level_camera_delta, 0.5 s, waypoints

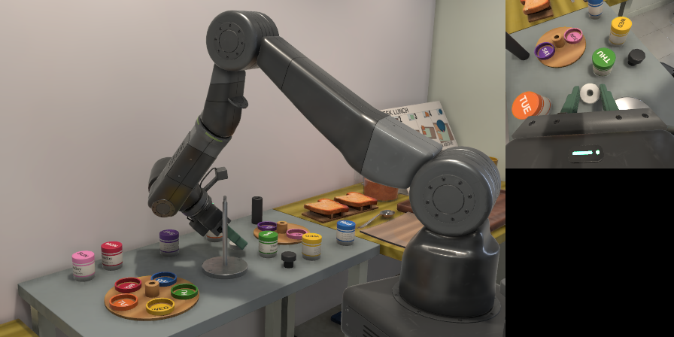R -29 481 1241, 65 71 28, 40 0 -92, 38. Camera 1309, 0 24 97, 100 -1 0

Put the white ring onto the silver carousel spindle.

R451336501499450500494
